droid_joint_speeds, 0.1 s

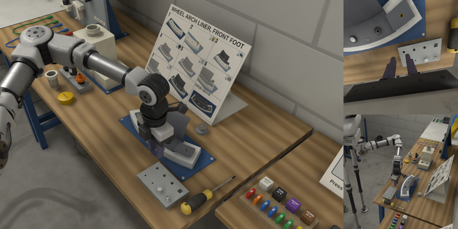R joints -25 100 91 121 83 84 109, 583 -238 80, 0 0 -100, -40 -92 -1, 26. Torso joints 647. Base. Camera 1 -598 814, 67 35 -66, 46 -89 0

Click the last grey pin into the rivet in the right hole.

[0.47, 0.04, 0.02, 0.19, 0.02, -0.05, -0.69, 0.76, 0.000, 0.000, 0.000, 0.00]
